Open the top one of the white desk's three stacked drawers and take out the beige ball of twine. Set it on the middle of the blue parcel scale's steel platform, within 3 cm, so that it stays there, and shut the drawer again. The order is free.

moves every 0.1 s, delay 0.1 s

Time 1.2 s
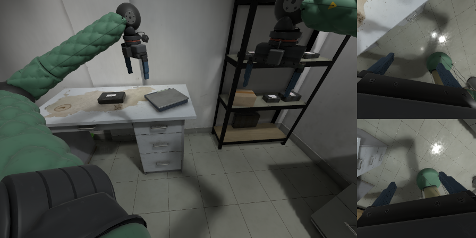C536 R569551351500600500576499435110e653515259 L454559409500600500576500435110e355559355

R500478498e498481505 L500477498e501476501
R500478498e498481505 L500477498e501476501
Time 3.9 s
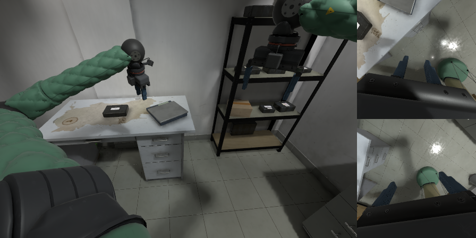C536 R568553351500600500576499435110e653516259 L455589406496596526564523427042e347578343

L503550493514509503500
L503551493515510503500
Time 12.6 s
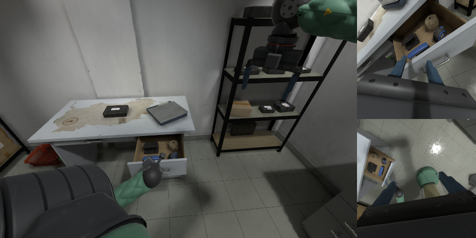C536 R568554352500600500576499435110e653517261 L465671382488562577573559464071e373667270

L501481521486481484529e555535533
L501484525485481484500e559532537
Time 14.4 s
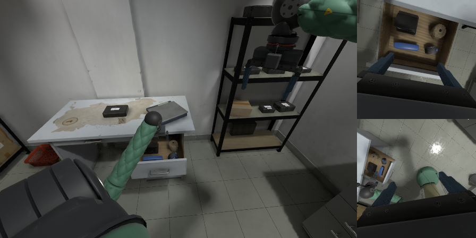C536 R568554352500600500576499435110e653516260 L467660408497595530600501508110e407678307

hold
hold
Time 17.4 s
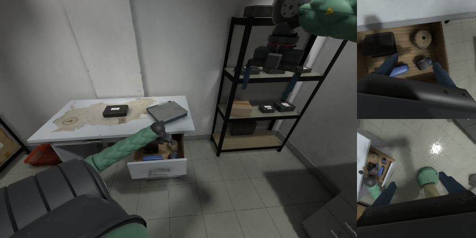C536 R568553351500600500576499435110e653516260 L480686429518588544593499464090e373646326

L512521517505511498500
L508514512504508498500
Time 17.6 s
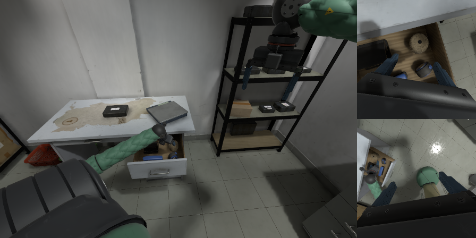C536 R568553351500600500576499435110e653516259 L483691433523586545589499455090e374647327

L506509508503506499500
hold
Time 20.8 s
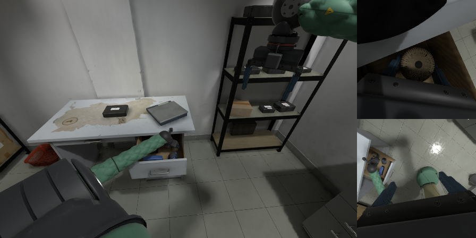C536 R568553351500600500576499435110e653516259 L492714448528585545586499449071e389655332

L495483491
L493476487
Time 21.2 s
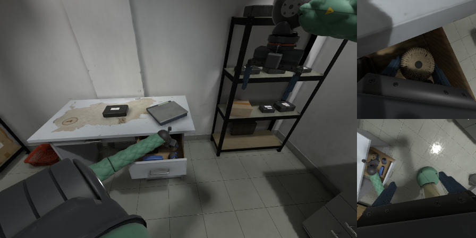C536 R568553351500600500576499435110e653516259 L489705443528584546586500449071e383652330

L489464479
L489467481
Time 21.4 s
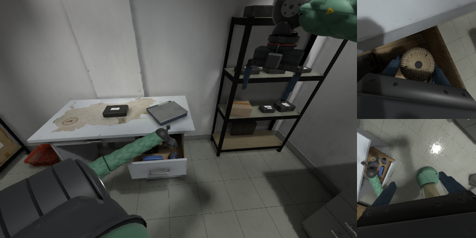C536 R568553351500600500576500435110e653516259 L487699439528584546586500449071e378649329

L491470484
L494478488
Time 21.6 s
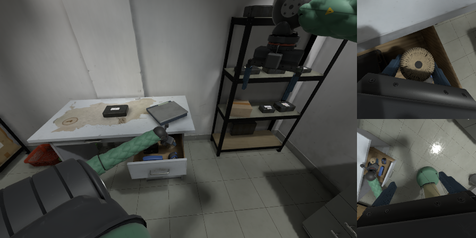C536 R568553351500600500576500435110e653516259 L485693436528584546586500449071e374646328

L496484491
L498492494
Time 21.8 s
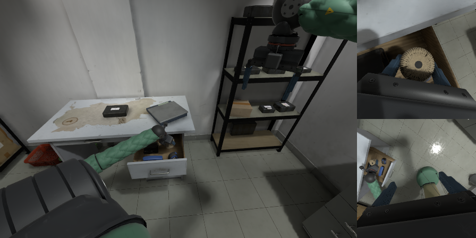C536 R568553351500600500576499435110e653517260 L484689434528584546586500449071e372645327

hold
hold
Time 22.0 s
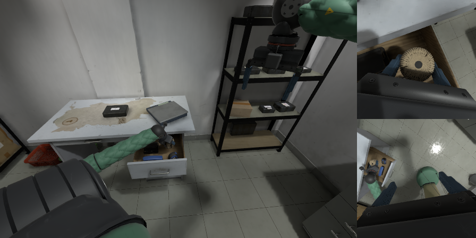C536 R568553351500600500576499435110e653517260 L484689434528584546586500449071e371644327

L500487500
L500474500
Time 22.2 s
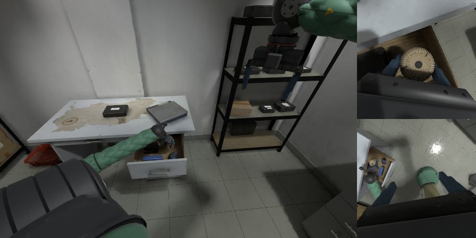C536 R568553351500600500576499435110e653516259 L484688434528584546586500449071e371644327

L500460501
L500452501e496482518
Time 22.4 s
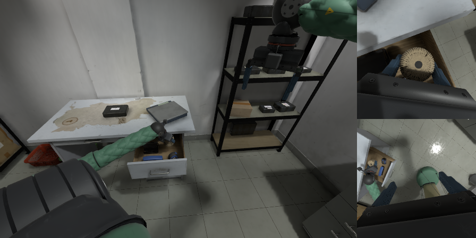C536 R568553351500600500576499435110e653516259 L484680434528584546586500449071e370641329

L499446503
L499443506
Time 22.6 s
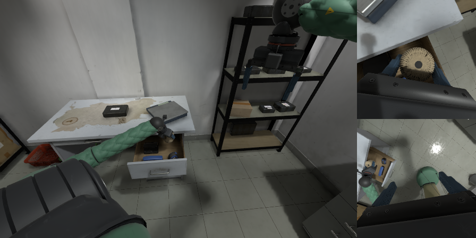C536 R568553351500600500576499435110e653516259 L483669435528584546586500449071e368636333

L499446513
L498450524
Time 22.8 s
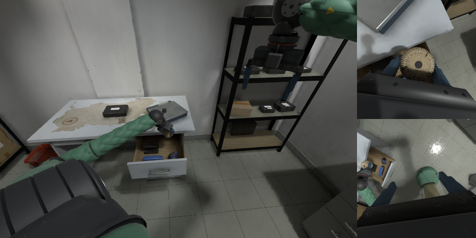C536 R568553351500600500576499435110e653516259 L483658437528584546586500449071e368632338

L498460537
L497471546
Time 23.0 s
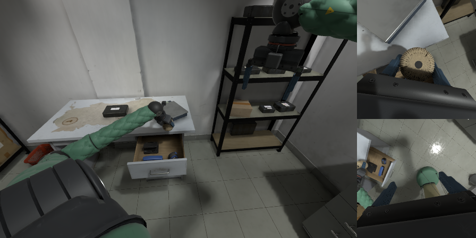C536 R568553351500600500576499435110e653516259 L483650445528584546586500449071e370628344

L496482551
L496489553
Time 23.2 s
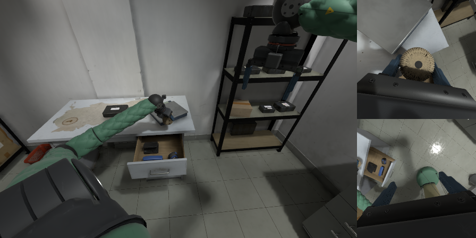C536 R568553351500600500576499435110e653516259 L482646456528585546586500449071e374625349

L496494554
L496496554
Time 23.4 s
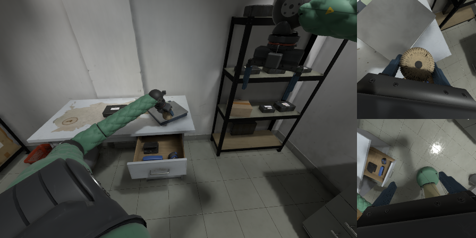C536 R568553351500600500576499435110e653516259 L482645467528585545586500449071e379624354

L496496554
L496497555
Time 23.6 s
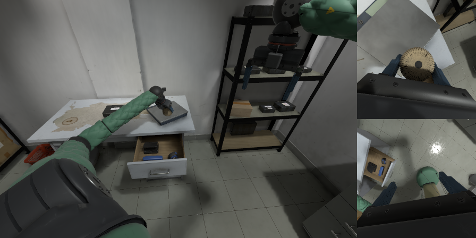C536 R568553351500600500576499435110e653516259 L481645479528585545586499449071e385624359

L497498553
L497499551
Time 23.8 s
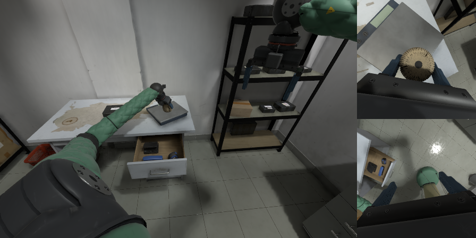C536 R568553351500600500576499435110e653516259 L480645491528585545586499449071e392623364

L497503544
L497509536
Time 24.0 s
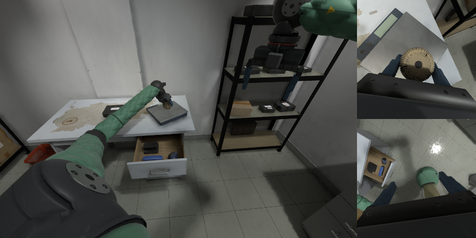C536 R568553351500600500576499435110e653516258 L479646501528585545586499449071e399623369

L499518521
L500523508
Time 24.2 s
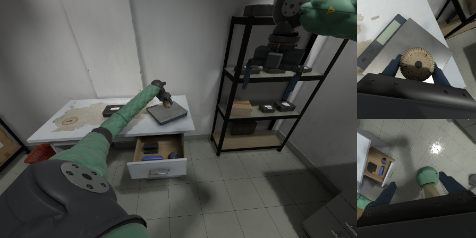C536 R568553351500600500576499435110e653516258 L479649506528585546586499449071e404623371

L500522500
L500514498
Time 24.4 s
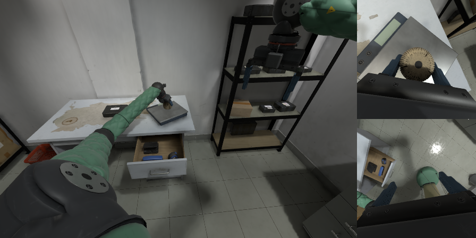C536 R568553351500600500576499435110e653516258 L479655507528584546586500449071e405625370

L500508499
L500506499
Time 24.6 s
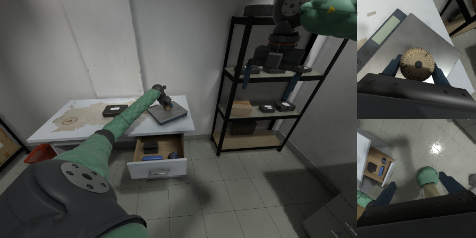C536 R568553351500600500576499435110e653516258 L479657507528584546586500449071e405626370

hold
hold
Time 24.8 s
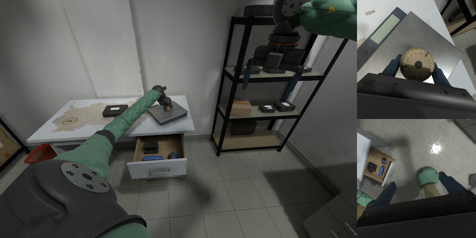C536 R568553351500600500576500435110e653516259 L479658507528584546586500449071e405626370

L500500498500500500534
hold
hold
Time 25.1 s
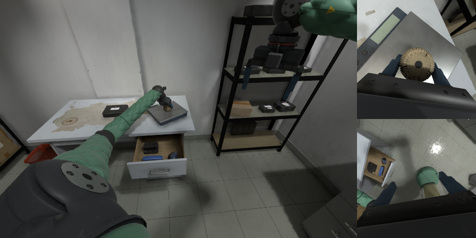C536 R568553351500600500576499435110e653516259 L479658507528584546586500449071e405626370

hold
hold
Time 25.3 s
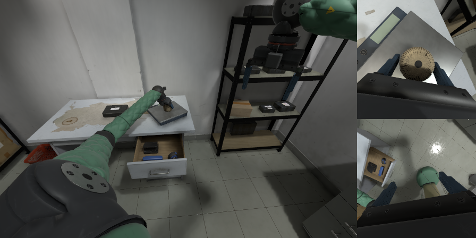C536 R568553351500600500576499435110e653516259 L479658507528584546586500449104e405626370

hold
L499495497
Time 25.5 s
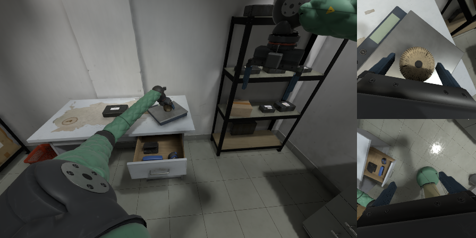C536 R568553351500600500576499435110e653516258 L479658507528584546586500449105e405626369

L496488493
L493478488
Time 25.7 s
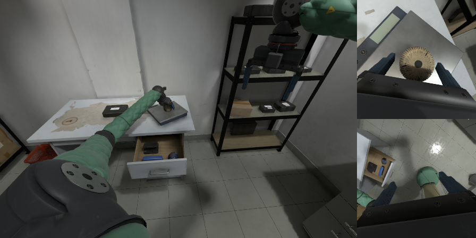C536 R568553351500600500576499435110e653516258 L479658507528584546586500449105e404626369

L490468481
L489463473
